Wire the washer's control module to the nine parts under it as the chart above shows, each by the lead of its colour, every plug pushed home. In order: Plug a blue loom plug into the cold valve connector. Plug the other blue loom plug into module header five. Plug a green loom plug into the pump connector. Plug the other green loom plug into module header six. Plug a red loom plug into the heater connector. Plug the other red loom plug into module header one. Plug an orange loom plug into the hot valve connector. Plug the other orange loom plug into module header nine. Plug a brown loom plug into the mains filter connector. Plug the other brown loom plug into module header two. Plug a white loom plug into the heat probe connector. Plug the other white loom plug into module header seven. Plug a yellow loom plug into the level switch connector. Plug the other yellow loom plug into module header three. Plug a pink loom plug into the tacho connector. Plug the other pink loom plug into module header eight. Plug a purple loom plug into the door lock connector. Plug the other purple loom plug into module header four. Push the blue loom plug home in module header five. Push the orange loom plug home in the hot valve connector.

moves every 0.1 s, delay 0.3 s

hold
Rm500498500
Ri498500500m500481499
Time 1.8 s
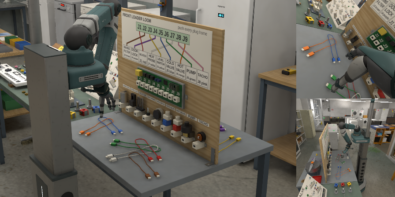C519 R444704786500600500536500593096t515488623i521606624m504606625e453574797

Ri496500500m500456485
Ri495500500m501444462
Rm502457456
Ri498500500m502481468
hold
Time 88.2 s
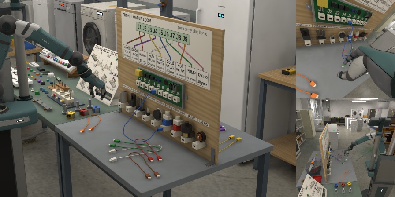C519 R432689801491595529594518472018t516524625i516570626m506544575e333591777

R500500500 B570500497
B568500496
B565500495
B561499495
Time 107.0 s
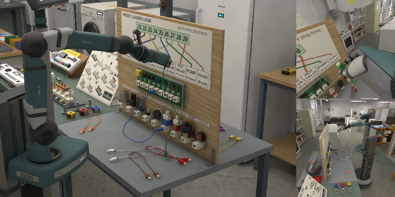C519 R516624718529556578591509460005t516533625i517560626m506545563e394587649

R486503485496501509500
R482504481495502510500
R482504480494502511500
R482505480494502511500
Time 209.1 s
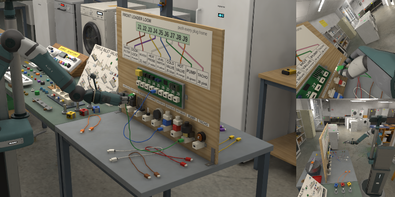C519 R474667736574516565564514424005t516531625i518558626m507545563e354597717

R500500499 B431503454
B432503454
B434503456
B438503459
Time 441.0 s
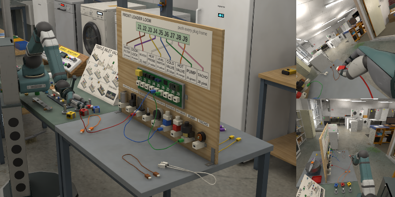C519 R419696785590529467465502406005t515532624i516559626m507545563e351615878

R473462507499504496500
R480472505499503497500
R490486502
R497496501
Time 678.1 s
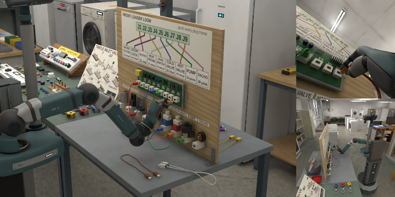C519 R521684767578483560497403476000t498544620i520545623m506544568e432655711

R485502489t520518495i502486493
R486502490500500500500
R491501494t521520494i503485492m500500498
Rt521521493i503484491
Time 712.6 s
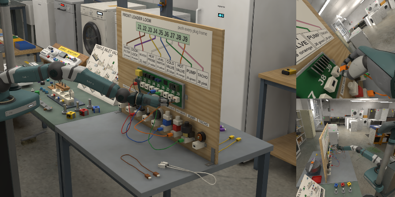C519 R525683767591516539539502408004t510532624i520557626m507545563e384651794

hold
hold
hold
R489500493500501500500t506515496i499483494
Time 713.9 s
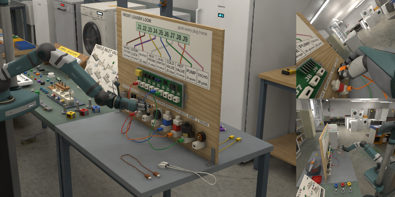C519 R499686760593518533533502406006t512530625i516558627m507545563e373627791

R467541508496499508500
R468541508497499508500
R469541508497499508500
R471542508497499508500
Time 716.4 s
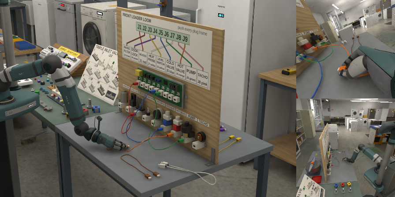C519 R467744767583546532536500407006t514530625i516558627m507544566e379642788

Ri499505499
Rm499500502
Ri500501500m499500502
hold
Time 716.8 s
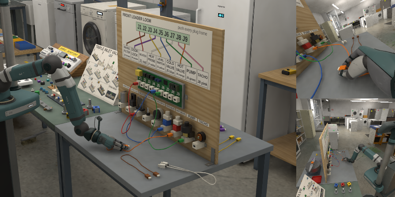C519 R467744767583546532536500407008t515530625i516561626m507544571e379642788

Ri500499500
R500501500
R501501499
R502500498
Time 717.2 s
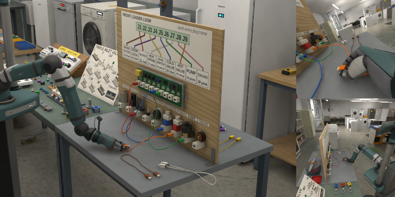C519 R467744767583546532536500407009t515530624i515565625m506544575e379642788

R502500498m500499500
R502500498
hold
hold
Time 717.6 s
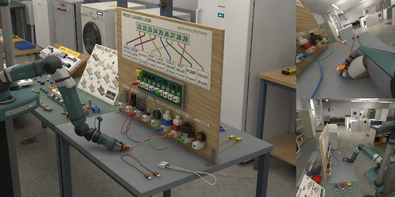C519 R468744767583546532536500407009t515530624i515564625m506544575e379642788

hold
R499500499
R498499499m501501500
R498499499
R498499499m500501500
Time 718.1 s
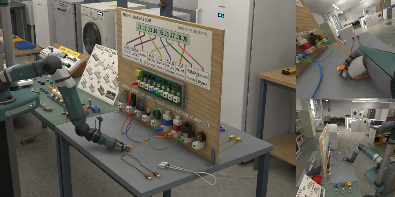C519 R468744766583546532536500407009t515530624i515564625m506543575e379642787

R498500499500500500500
R499500499
hold
hold
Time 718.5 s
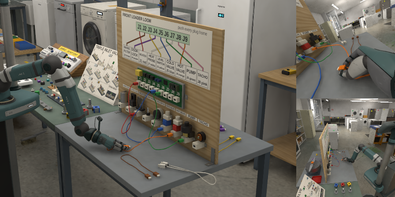C519 R468744766583546532536500407009t515530624i515564625m507544575e379642787

hold
Rt500504500i500496500
hold
Rt500504500i500496500
Rm500500499
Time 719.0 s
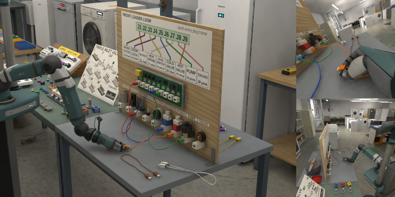C519 R467744766583546532536500407009t515530624i515564625m506544575e379642787

Rt500507498i501493498m500500498
Rt501511497i502489497m500500497
Rt501512497i502489497m500500497
Rm500500497
Rm500500497
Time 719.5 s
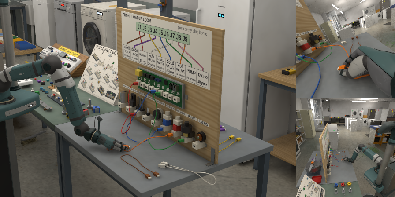C519 R467744766583546532536500407006t515532625i515561626m506544574e379642787

Ri502489497m500500497
Rm500500497
R498497499t501517494i502484494m500500497
R495493497500501500500t501520493i502481493m500500497
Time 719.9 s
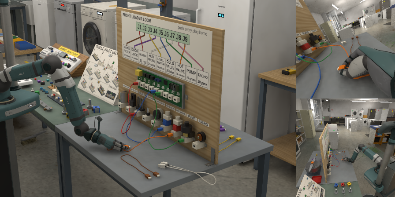C519 R467744766583546532536500407005t515533625i516561626m506544570e379642787

R491484494500502499500t502520493m500500497
R489473491501503499500m500500497
R497462489501503497500m500500497
R513454489502502495500
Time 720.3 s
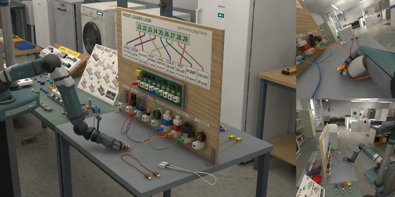C519 R466742765583546531535500406004t515533624i515560626m506545567e378640787

R525452489503502494500
R530450489504502493500
R530451490504502493500
R530450490503501493500
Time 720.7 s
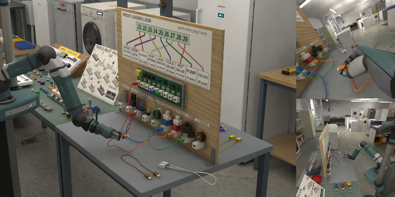C519 R468724760587540529531501405004t515533624i515560626m507545564e373630787

R531451490503501493500
R531451489504501493500
R532452491504501493500
R535455494504500493500
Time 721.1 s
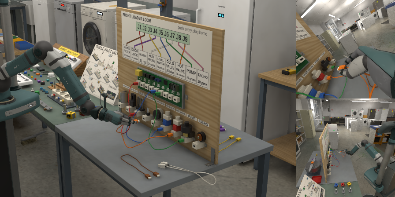C519 R481702756591529529529502404004t515533624i515560626m507545564e369624789

R540469503503499494500
R545491516501496497500
R546507524500495499500
R543510527500495499500
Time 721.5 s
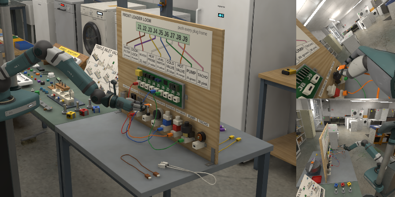C519 R496682753594518530529505405004t515533624i515560626m507545564e369624789

R534507523500496499500
R522504516500497500500
R512502509
hold
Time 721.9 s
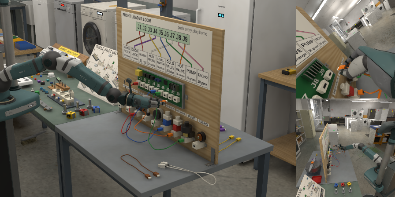C519 R516683763592516537536505407004t515533624i515560626m507545564e379638792

hold
hold
R500500500
hold
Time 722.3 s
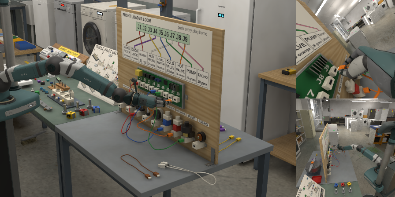C519 R521684766591516538538505408004t515533624i515560626m507545564e382645793

hold
hold
R502500502500500500500
R505501504
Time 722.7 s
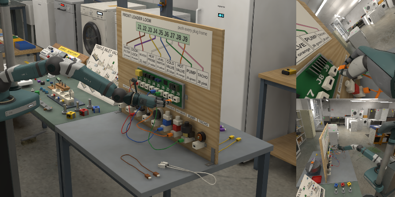C519 R521684766591516538538505408004t515533624i515560626m507545564e382645793

R506501504500499500500t502518494i503482493m500500499
R505500503
R503498502
R502499502
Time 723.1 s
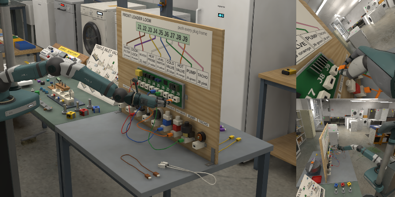C519 R522684767591516539539505408004t515533624i515560626m507545564e382646794

R503500501t502518494i503483494
R503500501
R502500501
R502499501
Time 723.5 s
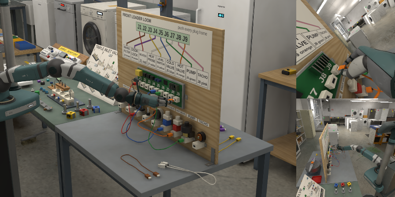C519 R523684768590516540539505408004t515533624i515560625m507545563e383648794

hold
hold
R502499501
hold
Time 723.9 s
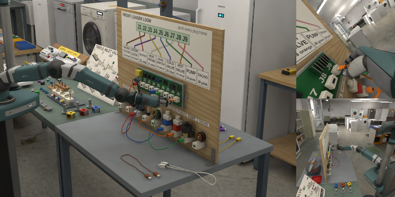C519 R524684768590516540539505408004t515533624i516560626m507545563e383649794

R502498500500500500500
R503498500
R503498500501500500500
hold
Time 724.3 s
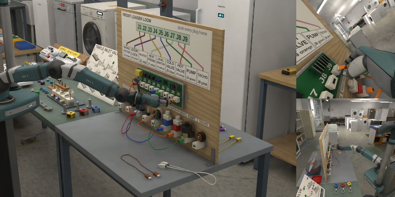C519 R524684768590516540539505408004t515533624i516560626m507545563e384650794

R503499500
hold
R503499501
hold
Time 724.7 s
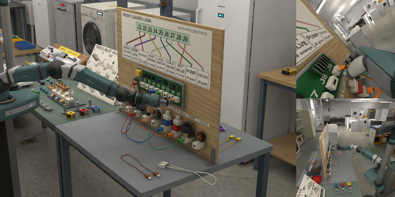C519 R524683768590516540539506408004t514533624i516560626m507545563e384650794

hold
R503499500500500500500t504524491i504477490
Rt505527489i505474488
R504499501501500500500t504528489i504473488
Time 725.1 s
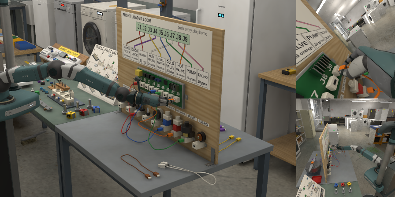C519 R524683768590516540539506408004t513533624i516560626m507545563e384650794

hold
R504500502501500501500t505528489
R505500502
R505500502
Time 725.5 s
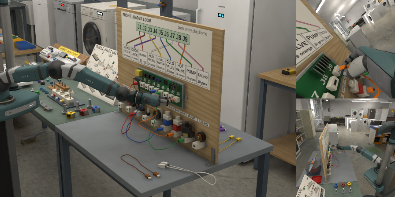C519 R525683768590516540539507408004t513534624i516560625m507545563e384650794

R505501502
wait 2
Rt507535483i506466482
R505501502501500500500t507537482i506465481
R506501502i507464480
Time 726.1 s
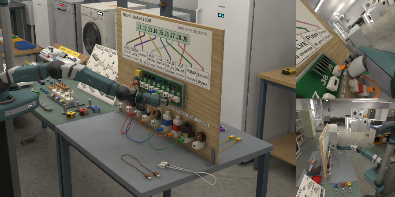C519 R525682768590517540539508408003t512534624i516560625m507545563e384650794

Rt508537481
R506502503
R507502503501500501500
R508502503
hold
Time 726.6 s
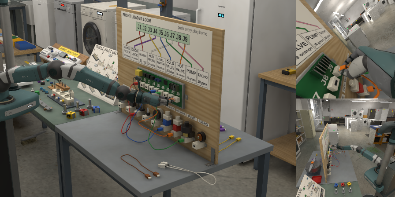C519 R525682768590517540539509408003t512534624i516560625m507545563e384650794

hold
R507503504t509541478i508460476
Rt510544475i510458473
R508503504t510544474i510457472
R509503504t510544474
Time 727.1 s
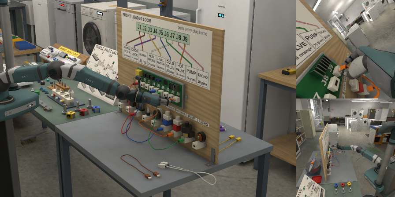C519 R525682768590517540539510408003t511534624i516560625m507545563e384651794

R509504504
R510504505501499501500
R510504505
R510504504
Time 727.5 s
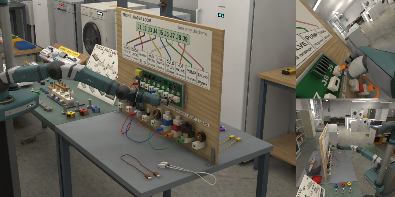C519 R525682768590517540539510408002t511535623i516560625m507545563e384651794

R505501503
hold
Rt519540478
R502503502
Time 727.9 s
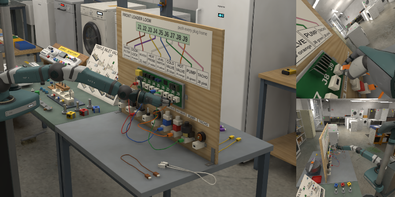C519 R527683769590518541539512409000t504537622i516560625m507545563e385654795

Rt528532484i505479484
R499499499500500499500t521520489i499502504
Rt510513493i497510512
Rt509507498i497512512m500498500
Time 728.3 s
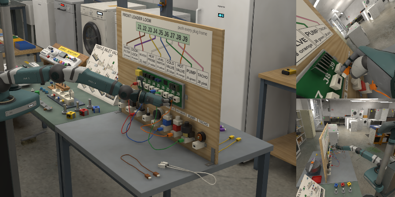C519 R528684771589518541540512409000t498557613i523524605m507546562e385655795

Rt508506498i498510508
Rt504479511i494529518m500496511
Ri494527518
Ri495524515
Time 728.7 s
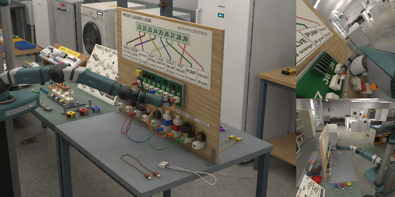C519 R528683770590517541539511409000t511561613i523522606m507547563e385655795

R502501503t506488506i498513506
R503501504t506490505i498508504m500500502
Rt507497501i500499500m499500500
Rt510515492i504483490m500500497
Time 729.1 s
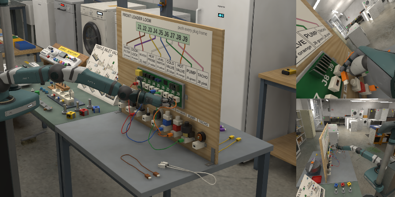C519 R527683769590517541539511409000t509552619i519539620m507544571e385655794

Rt512529480i507469476
Rt512531479i508469473m500500497
Rt511528481i506475477m500500497
R499500497t511524484i504483484m500500497
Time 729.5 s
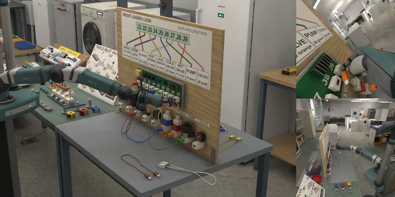C519 R528683770590517541539511409000t508553619i519538620m506544573e385655795

Rt511523485i503487488m500500497
Rm500500497
Rt510521487m500500498
Rt509519487
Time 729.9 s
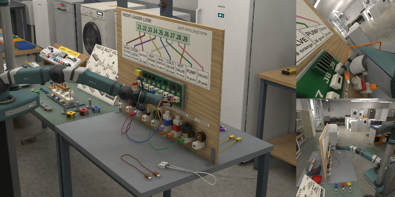C519 R528684770590517541540511409000t509559615i522524611m506547570e385656795

Rm500499498
hold
Rt508517489
hold
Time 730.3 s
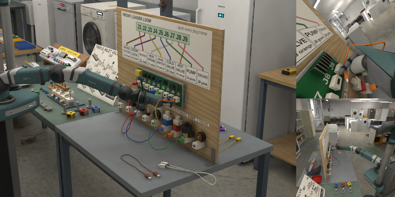C519 R528684770590517541539511409000t511562614i522524612m506550570e385656795

hold
hold
hold
R500500500497500497500
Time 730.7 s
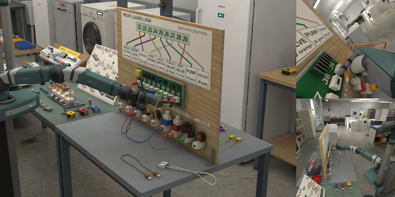C519 R528684770590517541539511409000t512564613i522524611m506551570e385656795

R499500499494499494500
R499501498494500493500
R499501499
hold
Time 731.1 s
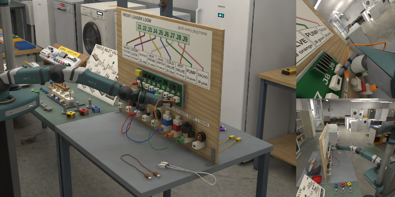C519 R528683770590516541540509409000t512564613i522524611m506551570e385656795

hold
hold
hold
R499501499497500496500
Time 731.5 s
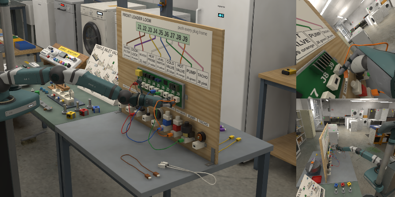C519 R528684769591513540540502409000t512564613i522524611m506551570e385657794

R498501498494500491500
R497502496493500489500
R496502495492501488500
R495502495491501488500i503488489
